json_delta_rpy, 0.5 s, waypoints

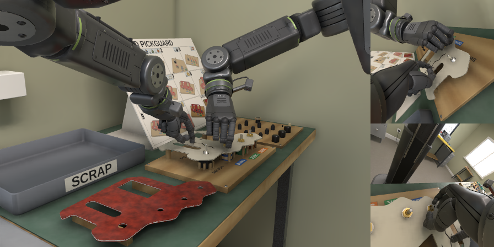R 438 -23 29, -5 4 -100, -82 57 6, 11, tips 14 23 90, 15 56 91, 6 37 62, -8 33 56, -18 33 50. L 494 79 33, 15 -2 -99, -32 94 -7, 0, tips 28 -66 80, 24 -95 101, 5 -33 54, -8 -32 50, -19 -32 46. Base. Camera -68 461 273, 78 -57 -26, -59 -81 1

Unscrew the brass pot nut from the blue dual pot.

{"right": {"position": {"x": 4.3, "y": -4.0, "z": 0.6}, "rotation": {"roll": 0.1, "pitch": 0.1, "yaw": -61.0}, "grip": 0.09, "thumb": {"thumb_x": 0.0, "thumb_y": 1.5, "thumb_z": 0.1}, "index": {"index_x": 0.3, "index_y": -2.3, "index_z": 0.2}, "middle": {"middle_x": -0.5, "middle_y": -0.1, "middle_z": 0.5}, "ring": {"ring_x": 0.0, "ring_y": 0.7, "ring_z": -0.1}, "little": {"little_x": 0.2, "little_y": 0.0, "little_z": 0.8}}, "left": {"position": {"x": -1.2, "y": 3.6, "z": -14.7}, "rotation": {"roll": 3.9, "pitch": 1.0, "yaw": -0.2}, "thumb": {"thumb_x": 0.0, "thumb_y": -0.2, "thumb_z": -0.1}, "index": {"index_x": -1.7, "index_y": 32.8, "index_z": 4.8}, "middle": {"middle_x": 0.0, "middle_y": 0.0, "middle_z": -0.1}, "ring": {"ring_x": 0.0, "ring_y": -0.1, "ring_z": -0.1}, "little": {"little_x": 0.1, "little_y": 0.3, "little_z": 0.5}}}
